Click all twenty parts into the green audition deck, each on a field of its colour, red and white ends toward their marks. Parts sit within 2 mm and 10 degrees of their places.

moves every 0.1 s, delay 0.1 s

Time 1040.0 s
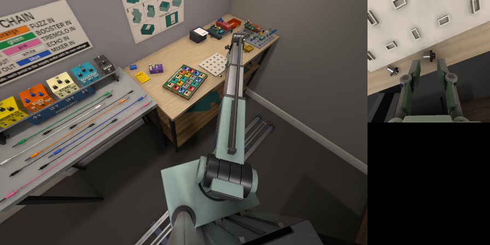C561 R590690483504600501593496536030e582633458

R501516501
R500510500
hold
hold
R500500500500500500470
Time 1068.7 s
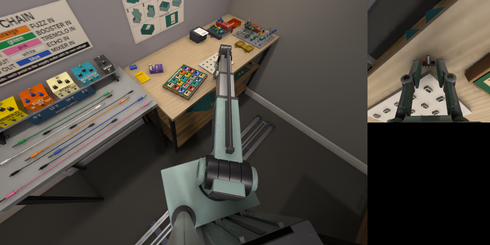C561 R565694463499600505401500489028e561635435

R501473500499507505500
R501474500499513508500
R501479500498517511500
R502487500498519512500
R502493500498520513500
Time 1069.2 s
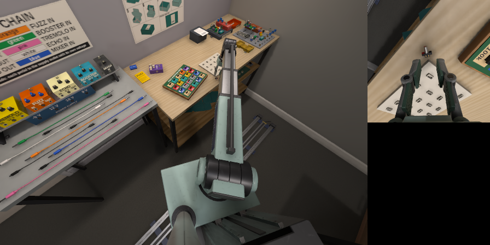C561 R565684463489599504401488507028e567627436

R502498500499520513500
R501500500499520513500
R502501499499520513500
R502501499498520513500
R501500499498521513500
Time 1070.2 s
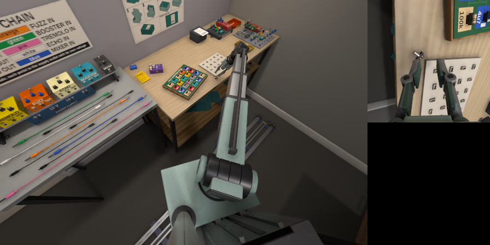C561 R566684463458589517433457560028e583632429

R501500499499520513500
R501501498498520513500
R501501498498520513500
R500501499499521514500
R500500499499521513500
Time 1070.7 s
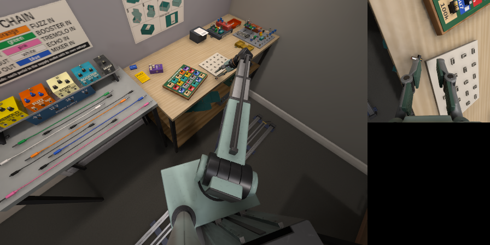C561 R567684462449581529463448577028e587636422

R501500499499521513500
R501501498499520513500
R500501499499520513500
R500501499499520513500
R500500499498520513500
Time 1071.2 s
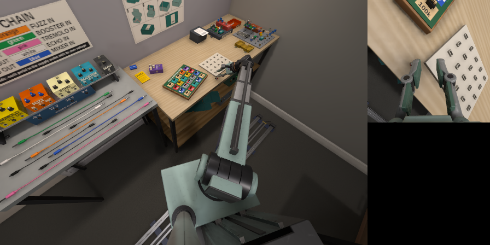C561 R567685462445571544498446584028e589641413

R500501498498520513500
R500501498498521513500
R500501498499521513500
R500501498499521513500
R500501499499520513500
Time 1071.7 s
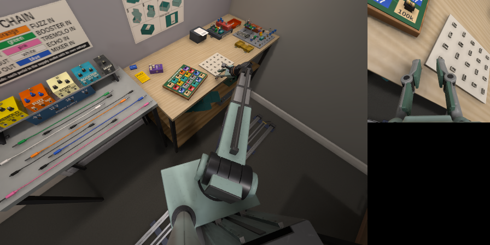C561 R567685461448562559534451581028e587646404

R499501499499520513500
R499500499499520513500
R499500498499520513500
R499501498498520513500
R499501499498521513500
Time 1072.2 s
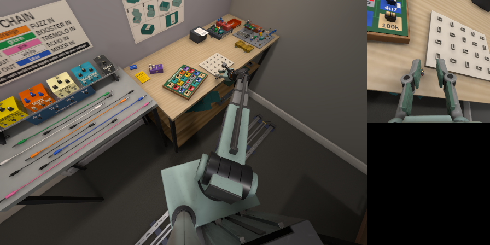C561 R566685461456554572564462567028e582650396

R499501499498521513500
R499500499499521513500
R499500499499520513500
R499501499499520513500
R499501499498520512500
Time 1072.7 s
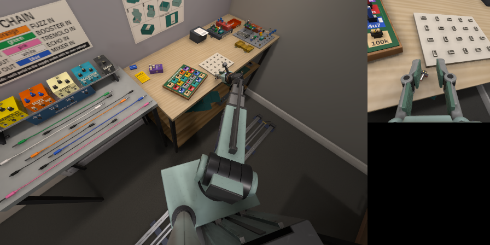C561 R566686460470548582587478544028e575652390

R498502499498520512500
R498504500499520512500
R499507500499520512500
R499508500499517511500
R499507499499512508500
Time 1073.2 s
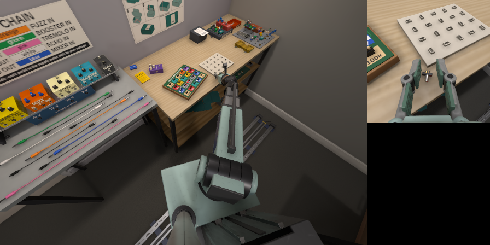C561 R565688460486546587598496518028e567655387

R499504499500507505500
hold
hold
hold
R500508500
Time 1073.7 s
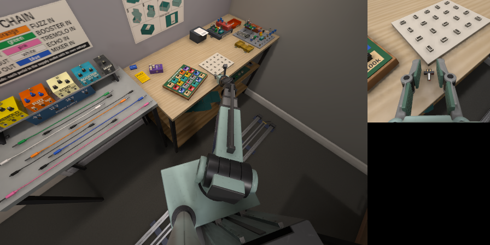C561 R565689460490546588599500511028e565656386

R500515500499501500500
R500518500
R500515500
R500509500
R500504500
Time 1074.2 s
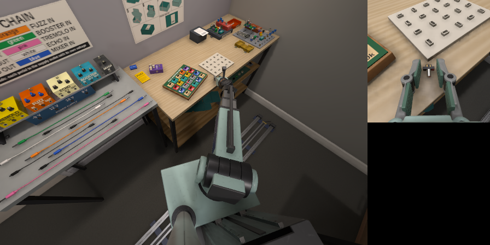C561 R565694460491547588599500511028e564660387

hold
hold
R500500500500500499472
hold
hold
hold
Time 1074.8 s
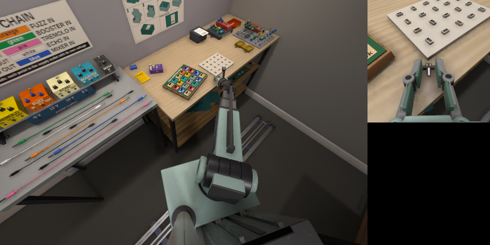C561 R565695460491547588599499511021e564660387

hold
hold
R500495500
R500488500500499500500
R498476499497498500500
R495467499493496500500
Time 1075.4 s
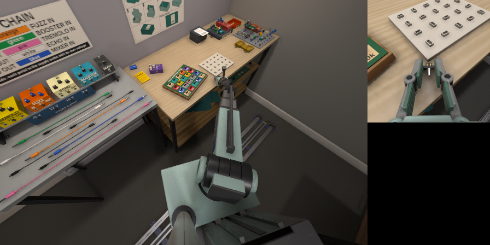C561 R565691460490547588599499511021e564657387

R489465497487493499500
R484469495483490497500
R478478493480489496500
R474486491479489495500
R471492490479489494500
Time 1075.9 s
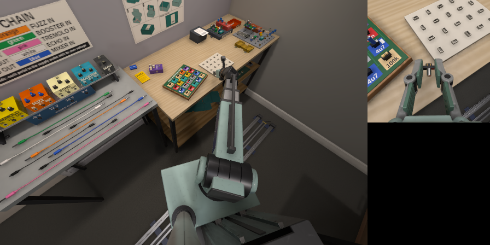C561 R558679458482567572597500524021e562638392

R469496490480489494500
R468497490480489493500
R467499490480488493500
R467498490480488492500
R466499490480488492500
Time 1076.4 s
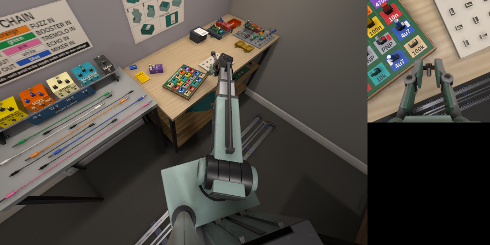C561 R544678453480587546592499540021e552628402

R466499490481489491500
R466499490481489490500
R466499490481488489500
R466499490481488489500
R466500490482488488500
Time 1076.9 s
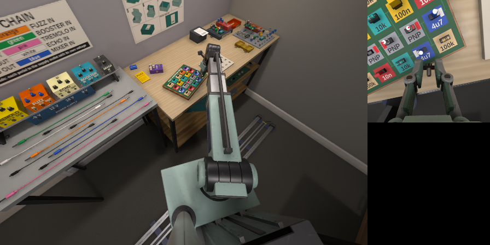C561 R530677449489598517583500555021e536622414

R466500489483489488500
R465500489483489487500
R465500489483489486500
R465500490484488486500
R465501490485488486500
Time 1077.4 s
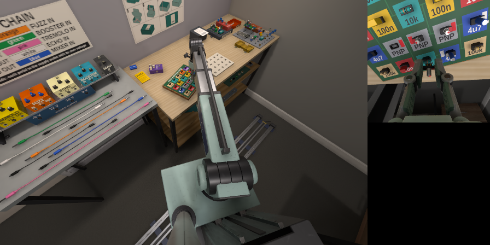C561 R515677444508599492573500569021e514621424

R466503489485489485500
R467507490485489484500
R470513491486489484500
R475516493487489484500
R482515494490491487500
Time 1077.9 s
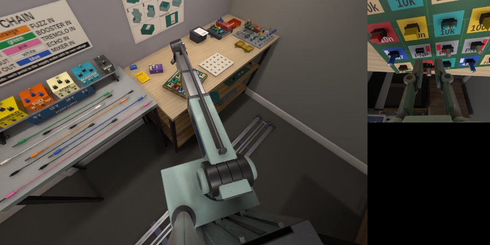C561 R502681440533591475560500580021e490628430

R488512496493493490500
R494507498496496494500
hold
hold
hold
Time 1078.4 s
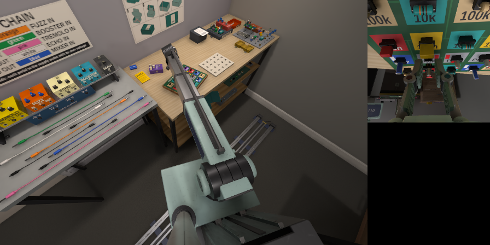C561 R499684439543586472555500583021e482634432

hold
R499503500
R499506500500500501500
R499508500
R500508500
R500506500
hold
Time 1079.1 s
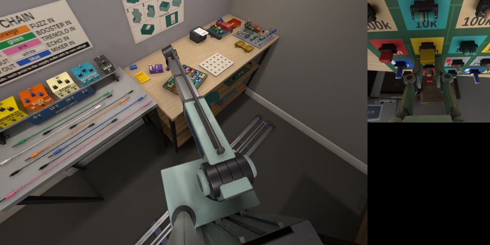C561 R498687439542586472555501583021e482636432

hold
R500500500500500500510
R500500500500500500506
hold
R501498499
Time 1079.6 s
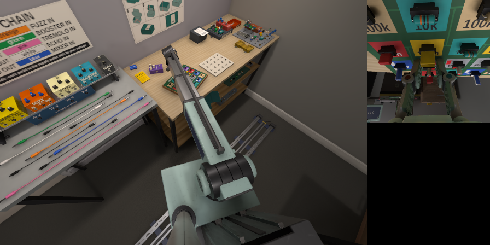C561 R498687439542586472555500583031e482636432

R506493496
R511488492
R511489493
R507495495
hold
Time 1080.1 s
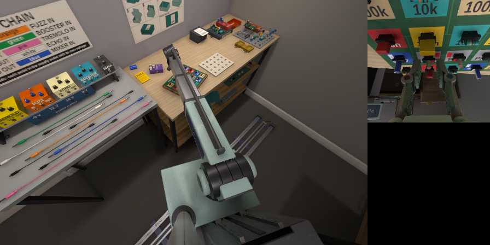C561 R501684437542586472555500583027e485633429

hold
R500500500500500500473
hold
hold
hold
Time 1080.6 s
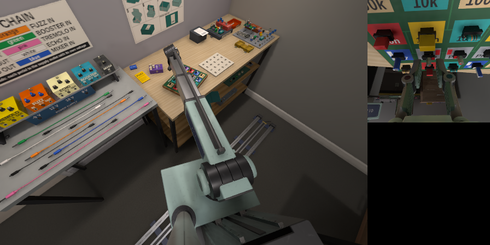C561 R502684437542586472555500583009e485633429

hold
hold
R500503500
R501508500
R501513499
R501518499
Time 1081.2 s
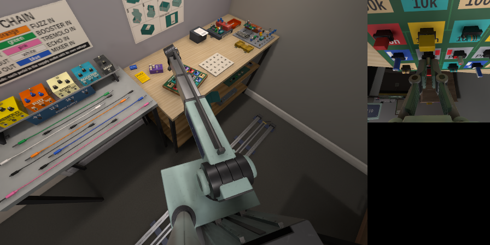C561 R502684438542586472555500583007e485634430

R501520499
R501520499
hold
hold
R501514499
R501506500
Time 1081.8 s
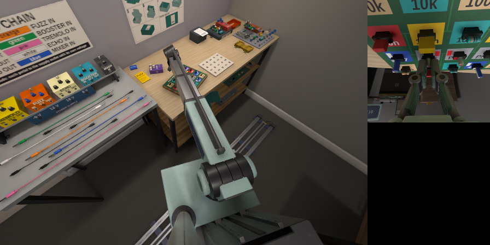C561 R501685438543586472555499583007e484634431

R500501500
R500498500
R500497500
hold
hold
hold
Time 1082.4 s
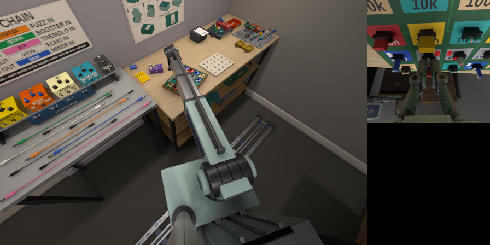C561 R502684437542586472555500583007e485634429

hold
R500499500500500500510
R500500500
hold
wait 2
R499500500
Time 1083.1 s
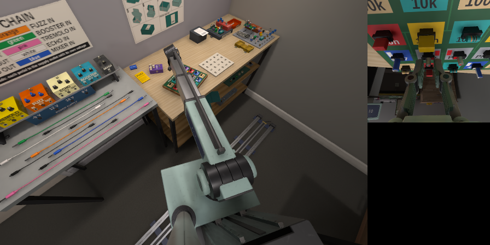C561 R502684437542586472555500583017e485634429

R499495500
R497489501500499500500
R496481500501497501500
R495475498501493503500
R493471494502489505500
R490471489502485507500
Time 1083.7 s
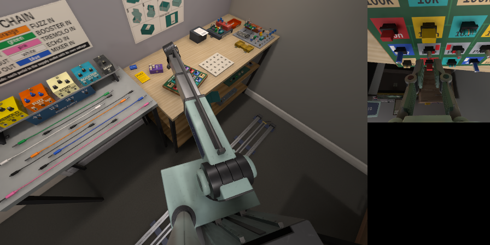C561 R500678437542587474551501586017e484626427

R486473484503483508500
R483475481503482509505
R482478479503482509500
R483481480503482509500
R484485482503483509500
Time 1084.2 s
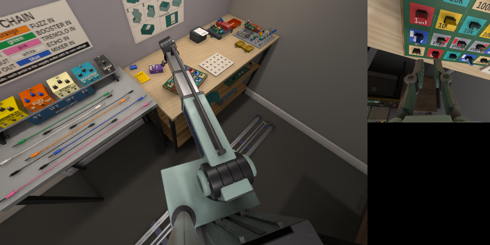C561 R494667430535593488528502596022e482614412

R488488485503483508500
R491492489502486507500
R494494493502489505500
R497497496501494503500
hold
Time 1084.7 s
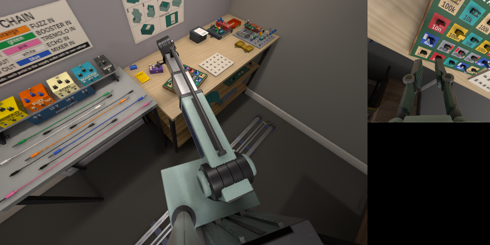C561 R490662425527596498507500600022e483610402

hold
hold
R500500500
hold
hold
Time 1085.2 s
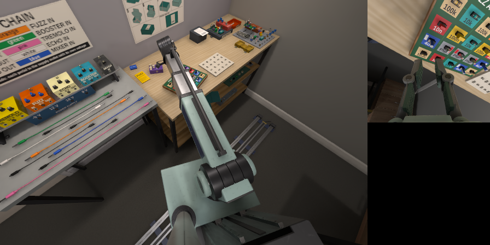C561 R489662424526596499506500600022e483609402

hold
hold
hold
hold
hold
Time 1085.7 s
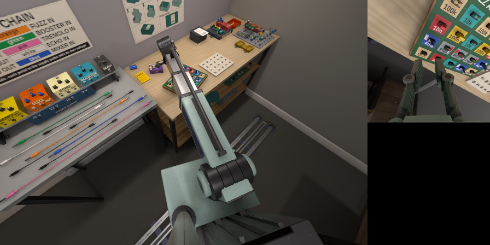C561 R489662424526596498506500600022e483609402

done
